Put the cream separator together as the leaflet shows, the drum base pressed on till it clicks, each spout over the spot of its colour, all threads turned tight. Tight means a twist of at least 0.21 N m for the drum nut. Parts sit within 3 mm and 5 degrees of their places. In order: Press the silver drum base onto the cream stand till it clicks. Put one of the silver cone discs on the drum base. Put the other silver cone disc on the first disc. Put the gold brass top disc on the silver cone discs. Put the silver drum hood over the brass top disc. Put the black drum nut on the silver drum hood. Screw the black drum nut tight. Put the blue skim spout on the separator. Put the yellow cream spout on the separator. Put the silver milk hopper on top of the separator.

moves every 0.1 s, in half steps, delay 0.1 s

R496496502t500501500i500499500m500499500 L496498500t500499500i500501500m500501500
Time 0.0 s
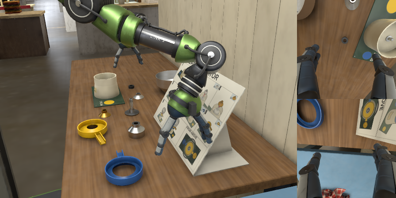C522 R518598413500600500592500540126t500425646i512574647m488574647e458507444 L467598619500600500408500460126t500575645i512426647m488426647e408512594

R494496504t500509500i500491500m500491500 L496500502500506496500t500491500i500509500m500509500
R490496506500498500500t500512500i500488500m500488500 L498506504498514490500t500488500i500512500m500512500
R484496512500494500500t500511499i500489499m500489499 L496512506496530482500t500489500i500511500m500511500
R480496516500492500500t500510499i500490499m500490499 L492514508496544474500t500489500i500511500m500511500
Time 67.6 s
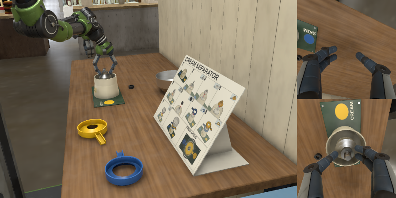C522 R438601596493600496403492477041t500471645i512528646m488529647e397529513 L404593664500600500452500588045t500532645i512469647m488469647e355539585

R500442496
R501432488t500495500i500505500m500504500 L502500496
R505442469500502500500t500487500i500513500m500513500 L513502489500502500500
R509460445500506500500t500479500i500521500m500520500 L528508477500506500500
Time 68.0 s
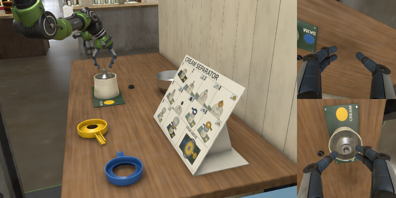C522 R438591595493600496403492477046t500468645i512531646m488531647e396530512 L405594664500600500452500588045t500532645i512469647m488469647e355539585

R516482412500508500500t500475500i500525500m500525500 L551514461500514500500
R523498385500512500500t500475500i500527500m500526500 L573520447500522500500
R529510361500516500500t500476500i500522500m500525499 L596526431498534498500
R532516346500518498500i500514500m500517499 L611532419498542498500
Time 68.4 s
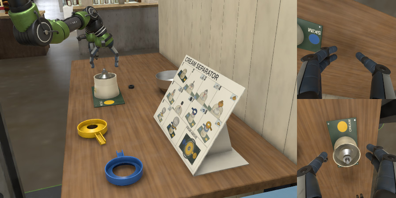C522 R441588583493600496402492481097t500442646i512557647m488556648e394534501 L412596659500600500458500591045t500532645i512469647m488469647e356539585

R533520338500522498500t500491499i500509499m500509499 L622536412498550498500
R533522336500524498500i500505500 L626538410498556498500
R533522336500526498500t500498500m500501500 L628540407496560498500
R533524336500526496500 L628540407496560498500
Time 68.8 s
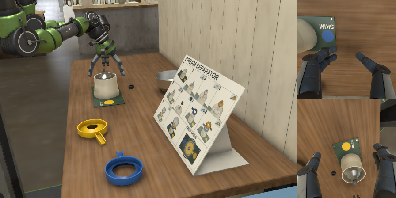C522 R447592553493600498400493495126t500426645i512574646m488574646e388538482 L435603644499600499488501599045t500532645i512469647m488469647e360538585

R533522336500526496500 L628540409496558498500
R533522336500528496500 L626540412496554498500
R533522336500528496500 L615542419496546498500
R533524336500530496500 L596544431498536498500
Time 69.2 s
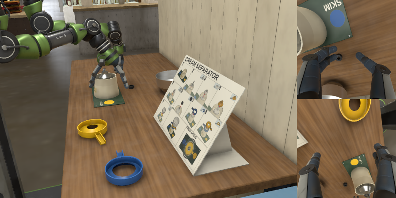C522 R453596525494600500401494511126t500424645i512574647m488574646e378539468 L456610628498600497522503598045t500532645i512469647m488469647e371536587

R531524336500530496500 L569544449498524498500
R531522338498530496500 L545544468498516498500
R531522338498530496500 L523536484
R533522338497528494500 L507530493500504498500
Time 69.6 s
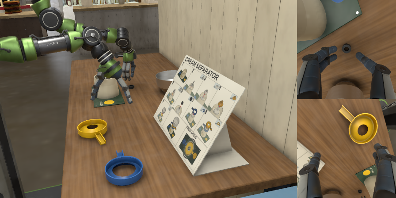C522 R459600497496600501404495528126t500424645i512574647m488574646e367537466 L468618620497600496536505593045t500532645i512469647m488469647e383533587

R533522336497528494500 L500522498
R533524336498526496500 L498518500
R535522336498526496500
R535524336496524496500
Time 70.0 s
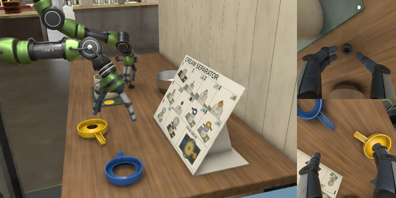C522 R465604470498600502410497543126t500424645i512574647m488574646e364537472 L469622619498600496537504593045t500532645i512469647m488469647e386531587

R537522338496522496500
R533524342496520498500
R530526356498518498500
R526532375498514498500
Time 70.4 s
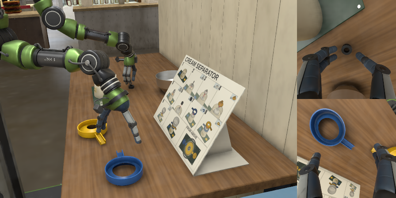C522 R471608443499600501416499554126t500424645i512574647m488574646e373538477 L469622619498600496537504593045t500532645i512469647m488469647e386531587

R519538408498510498500
R514542438498506498500
R507542469
R503534488
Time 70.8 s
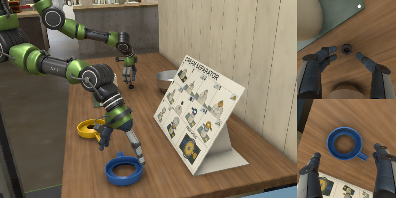C522 R474615428500600501419499559126t500424645i512574647m488574646e383539474 L469622619498600496537504593045t500532645i512469647m488469647e386531587

R498522498
hold
R498502500
hold
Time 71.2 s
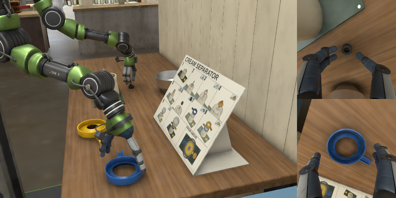C522 R474619427500600500420500559126t500424645i512574647m488574646e385539473 L469622619498600496537504593045t500532645i512469647m488469647e386531587

hold
L500514500
L500528500500498500500
L500540500
L498538502t500496500i500505500m500504500
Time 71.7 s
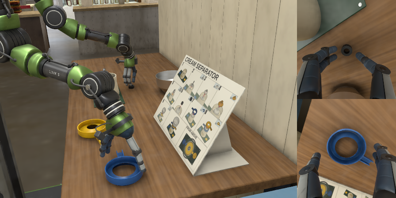C522 R474619427500600500420500559126t500424645i512574647m488574646e385539473 L469625619498600496536504593045t500532645i512469647m488469647e387531588

L498526502i500506500m500505500
Lt500495500i500506500m500505500
R498498500 L498502500t500496500i500506500m500505500
Lt500496500i500506500m500505500
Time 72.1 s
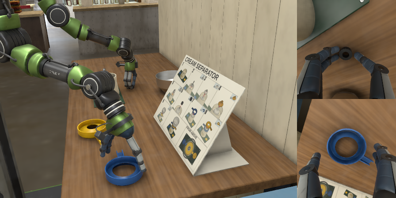C522 R474619427500600500420500559126t500424645i512574647m488574646e385539473 L469630620498600496536504593036t500528645i512475647m488474647e391529589

L498500498500502500500t500496500i500506500m500505500
Lt500496500i500506500m500505500
Lt500496500i500506500m500505500
Lt500501500i500501499m500505500
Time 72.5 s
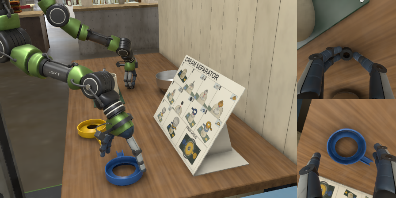C522 R474619427500600500420500559126t500424645i512574647m488574646e385539473 L469630619498600497536504593027t500524645i512481647m488480647e391529589

Lt500499500i500502499m500501500
Lt500495499i500505498m500503499
Lt500492498i500507498m500505498
Lt500491497i500508498m500506498
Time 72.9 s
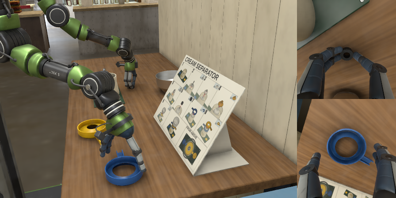C522 R474619427500600500420500559126t500424645i512574647m488574646e385539473 L469630619498600497537504593025t500524645i512482647m488481647e391529589

L498496500t500491497
L498486500
L498470500m500506498
L498450500500502498500t500492498
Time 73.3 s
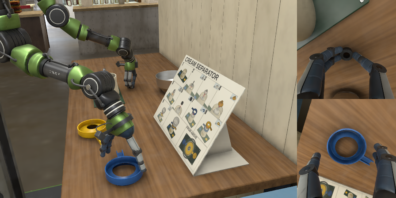C522 R474619427500600500420500559126t500424645i512574647m488574646e385539473 L469629619498600496537504593024t500523645i512482647m488481647e391529588

L492430497500504500500
L487410493498506500500
L479396486498508500500
L468388477500510500500
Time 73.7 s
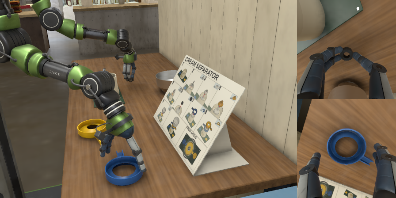C522 R474619427500600500420500559126t500424645i512574647m488574646e385539473 L468616619498600496539504592024t500523645i512482647m488481647e383532587

L450388465500510500500
L433392452500512500500
L418402440498512500500
L405416431500514502500
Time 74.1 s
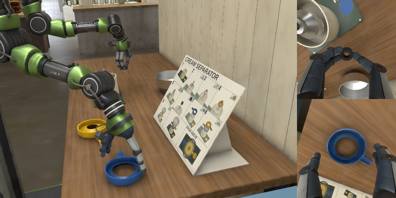C522 R474619427500600500420500559126t500424645i512574647m488574646e385539473 L460598613499600497544504590024t500523645i512482647m488482647e370537583

L403432429500512502500
L407448433498510502500
L422468443498508502500
L438486456
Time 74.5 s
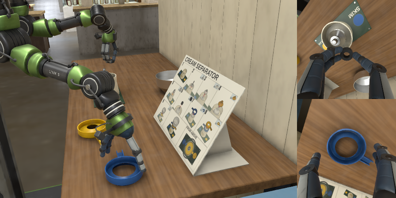C522 R474619427500600500420500559126t500424645i512574647m488574646e385539473 L444586601498600497550504586024t500523645i512482647m488482647e353539580

L457506470
L474520482498502500500
L487526491
L494526497
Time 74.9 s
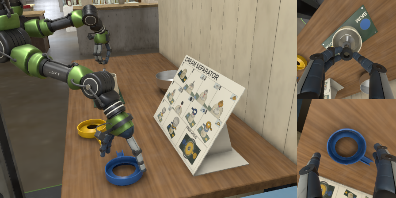C522 R474619427500600500420500559126t500424645i512574647m488574646e385539473 L438587596498600496552504585024t500523645i512482647m488482647e344539579

L496518498
L498510500
hold
hold
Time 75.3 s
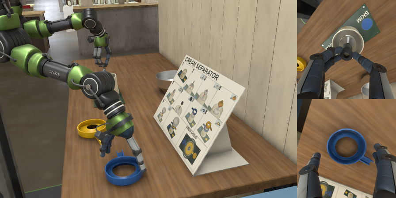C522 R474619427500600500420500559126t500424645i512574647m488574646e385539473 L437590595498600496552505585024t500523645i512482647m488482647e343539579

hold
L498500500502500502500
L500504500503500506500
L502508500505500510500
L502512500505500510500
L500514500
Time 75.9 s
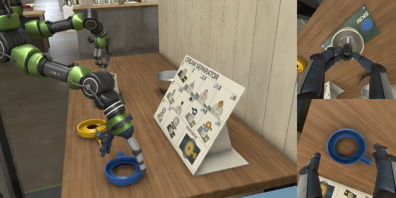C522 R474619427500600500420500559126t500424645i512574647m488574646e385539473 L438591595495600497552505585024t500523645i512482647m488482647e345539579

L498514500
L496512500
L496512500
L498514500
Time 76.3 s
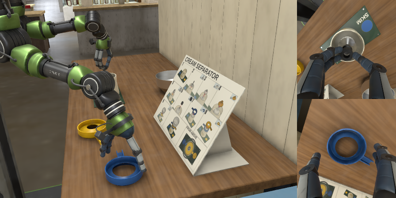C522 R474619427500600500420500559126t500424645i512574647m488574646e385539473 L438594595492600499552505585024t500523645i512482647m488482647e346539579

L498514500
L498514500
L498510500
hold
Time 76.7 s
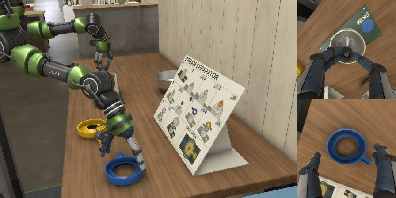C522 R474619427500600500420500559126t500424645i512574647m488574646e385539473 L438596595492600499552505585024t500523645i512483647m488482646e346539579

hold
L498492500
L498480500
L498474500
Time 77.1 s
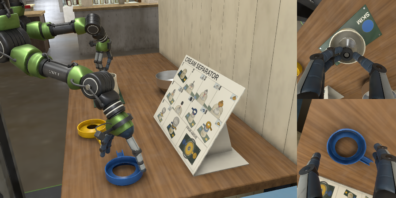C522 R474619427500600500420500559126t500424645i512574647m488574646e385539473 L438596595493600499552505585024t500523645i512483647m488482646e346539579

L500472500
L498474500
L498482500t500497499
L498488500t500498500i500504499m500503500
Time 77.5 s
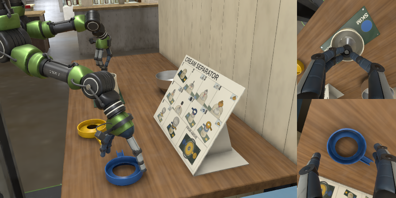C522 R474619427500600500420500559126t500424645i512574647m488574646e385539473 L438592595493600499552505585012t500516643i512488645m488486645e346539579

Lt500505503i500497502m500497502
Lt500501503i500501502m500501502
Lt500499501i500502501m500502501
Lt500496500i500505500m500504500
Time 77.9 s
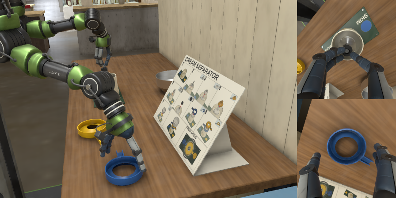C522 R474619427500600500420500559126t500424645i512574647m488574646e385539473 L438591595493600499552505585014t500518645i512488646m488486646e347539579

Lt500495500i500505500m500505500
Lt500496500i500505500m500505500
Lt500495500m500505500
Lt500505500i500490500m500492500
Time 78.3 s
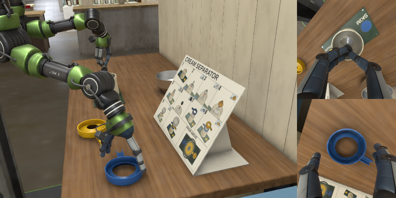C522 R474619427500600500420500559126t500424645i512574647m488574646e385539473 L438591595493600499552505585003t500513645i512494647m488491647e346539579

L498498502500500496500t500514500i500480500m500483500
L498498502501500494500t500517500i500478500m500480500
L496500502501500492500
L496502500501500492500t500506500i500493500
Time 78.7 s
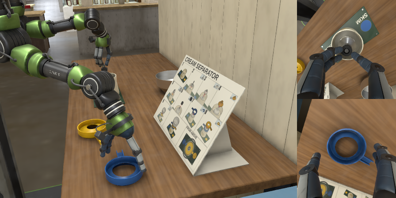C522 R474619427500600500420500559126t500424645i512574647m488574646e385539473 L438591596494600499552504585027t500523645i512479647m488479647e346539579

L496504500501500492500
L498506500501500492500
L498508502
L498512502
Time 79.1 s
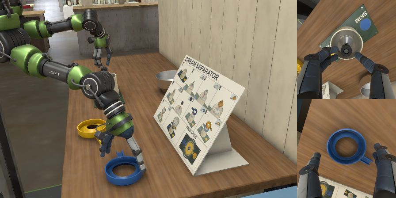C522 R474619427500600500420500559126t500424645i512574647m488574646e385539473 L438591596499600500552501585039t500529645i512472647m488472647e343539579

L498514500
L498514500
L498514500
L498514500
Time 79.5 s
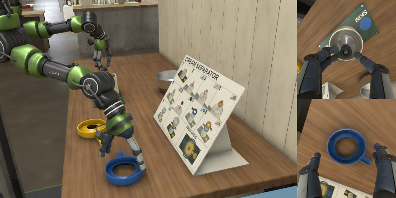C522 R474619427500600500420500559126t500424645i512574647m488574646e385539473 L438594596500600500552500585039t500529645i512472647m488472647e342539579

L496514500
L496514500
L498514500
L498510500
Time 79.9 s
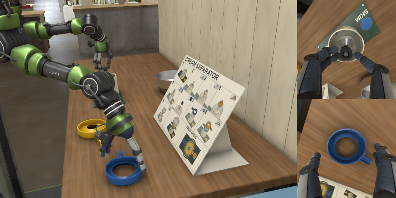C522 R474619427500600500420500559126t500424645i512574647m488574646e385539473 L438596596500600500552500585039t500529645i512472647m488472647e342539579

hold
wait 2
L498500500500502500500t500499500i500501500m500501500
L498498500500498500500t500495499i500504499m500504499
L498500500500466500500t500498500i500502500m500502500
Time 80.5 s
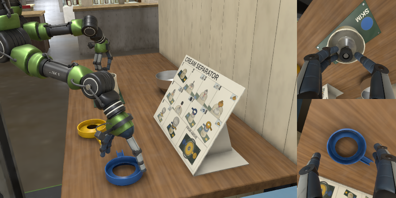C522 R474619427500600500420500559126t500424645i512574647m488574646e385539473 L438598596500600500552500585039t500529645i512472647m488472647e342539579

L498498500500428500500t500494499i500505499m500505499
L498498502500398500500t500501500i500499500m500500501
L498498502500386500500t500497500i500503500m500503500
L498498500502384500500t500497501i500504501m500504501
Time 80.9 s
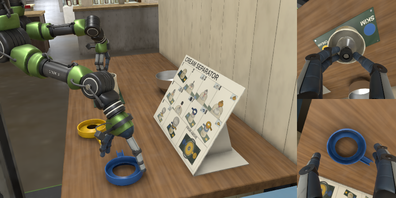C522 R474619427500600500420500559126t500424645i512574647m488574646e385539473 L438598596500600499523501597031t500524645i512476646m488476646e347539579

L498498500502390500500m500505500
L496498500500420502500t500499500i500500499m500501500
L496498500500464502500t500496498i500501499m500502499
L498500500500530502500t500493497i500504498m500504498
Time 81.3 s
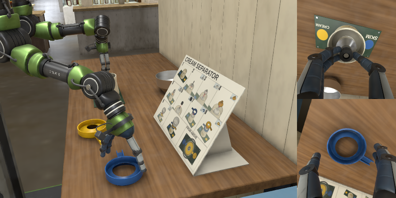C522 R474619427500600500420500559126t500424645i512574647m488574646e385539473 L438598596501600500461500592027t500523646i512479647m488479647e358539579

L498500500500586500500t500494498i500504499
L498498500500622500500t500493498i500506499m500505499
L498498500500636500500t500493498m500505499
L498498500500638500500t500491498i500506499m500506499
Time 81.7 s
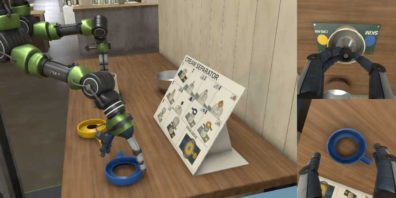C522 R474619427500600500420500559126t500424645i512574647m488574646e385539473 L438598596500600499493501600024t500521645i512480646m488480646e352539579

L498498500500638498500t500491497i500506498m500506498
L498498500500636498500t500490497i500507498m500507498
L498498500502626496500t500491497i500506498m500506498
L498498500502562496500t500497499i500502499m500502499
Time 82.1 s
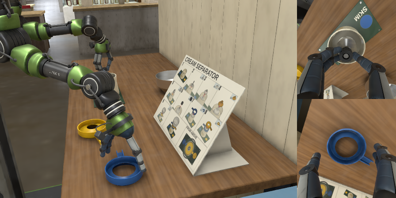C522 R474619427500600500420500559126t500424645i512574647m488574646e385539473 L438598596498600499568502574023t500521645i512480646m488481646e341539579

L498498500502480496500t500501500i500499500m500499500
L498498500500412498500t500502500i500498500m500498500
L498498502500378498500t500503500i500497500m500497500
L498498502500366498500t500503500i500496500m500496500
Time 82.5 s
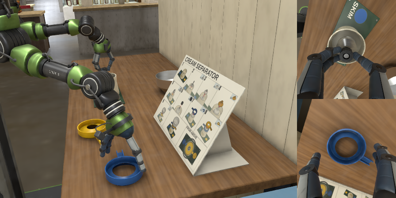C522 R474619427500600500420500559126t500424645i512574647m488574646e385539473 L438598595499600500574501568027t500523645i512479646m488480646e339538579

L498498502502362500500t500501500i500500501m500500501
L498498502502362500500t500499500i500501500m500501500
L498498500502362502500t500494499i500504499m500505499
L498498500500390502500t500496500i500503500m500503500
